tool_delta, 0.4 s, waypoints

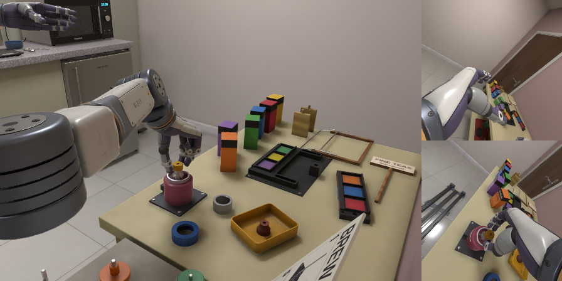R -70 372 678, 0 100 -1, 60 1 80, 34, tips 15 22 124, 24 71 125, 6 71 125, -10 40 66, -21 39 59. L -417 85 969, 93 17 -31, -33 6 -94, 96, tips 15 12 123, 21 -106 124, 4 -106 125, -13 -107 122, -28 -104 102. Camera 471, 1 42 91, 100 -2 0

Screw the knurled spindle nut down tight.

R499501500500500419501t500500500i500500500m500500500r500500500l500500500 L500500500
